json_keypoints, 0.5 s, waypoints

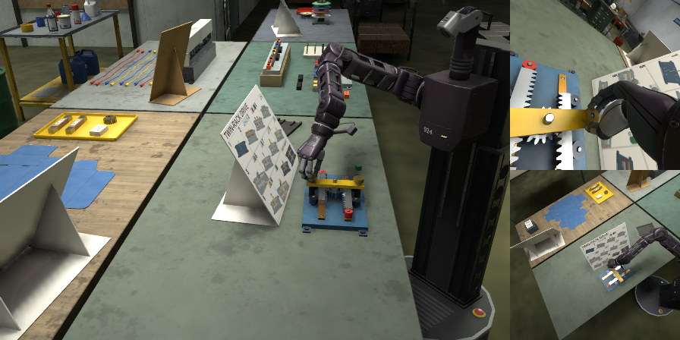R 599 -58 87, 0 1 -100, 98 20 0, 20, tips 9 23 103, 21 55 105, 5 56 105, -8 36 47, -18 35 43. Base. Camera 1407 856 739, -49 -74 -46, -83 56 -2
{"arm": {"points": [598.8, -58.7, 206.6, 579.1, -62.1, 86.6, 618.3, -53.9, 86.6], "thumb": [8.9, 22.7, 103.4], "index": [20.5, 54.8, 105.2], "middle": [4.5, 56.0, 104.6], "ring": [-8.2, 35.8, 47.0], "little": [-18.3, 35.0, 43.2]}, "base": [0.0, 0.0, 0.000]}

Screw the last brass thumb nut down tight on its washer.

{"arm": {"points": [598.3, -57.7, 207.0, 585.7, -57.1, 87.0, 610.9, -58.3, 87.0], "thumb": [26.1, 52.8, 89.3], "index": [17.2, 37.4, 98.2], "middle": [4.6, 43.7, 99.9], "ring": [-8.3, 34.2, 48.3], "little": [-17.7, 34.2, 43.8]}}
